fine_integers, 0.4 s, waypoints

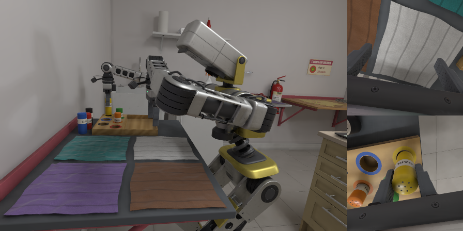R 525 -515 110, 0 0 -100, -6 -100 0, 35. L 342 -17 149, 0 0 -100, 0 -100 0, 110. Base. Camera 480 744 363, -27 -93 -25, -96 26 6
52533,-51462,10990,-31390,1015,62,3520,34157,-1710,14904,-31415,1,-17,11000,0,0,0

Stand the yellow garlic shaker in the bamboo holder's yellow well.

52488,-51351,10873,-31385,1007,44,2930,34148,-1702,14906,-31415,1,-18,11000,-3,-1,0
